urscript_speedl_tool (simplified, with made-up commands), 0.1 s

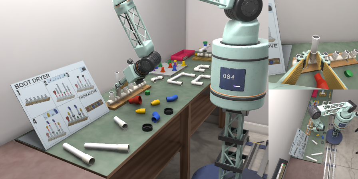R -117 538 1543, -54 59 61, 75 0 66, 30. Base. Camera 650, -2 34 94, 100 6 0

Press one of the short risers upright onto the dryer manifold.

speedl(in_tool([-0.021, -0.001, 0.015, 0.00, 0.00, 0.00]), a=5)
rq_move(255)
set_base([0.000, 0.000, 0.00])
